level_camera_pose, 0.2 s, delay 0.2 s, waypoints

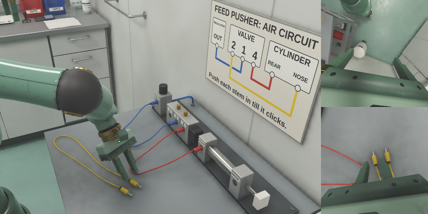R -94 641 674, 39 87 -31, -63 1 -77, 30. L -598 315 1230, 0 100 0, -62 0 79, 110. Base. Camera 680, 0 52 85, 100 0 0
R477660418539587469437501423030 L350579558500600500438500579110 B500500500

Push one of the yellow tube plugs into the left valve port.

R478664417539587469437501423030 B500501500
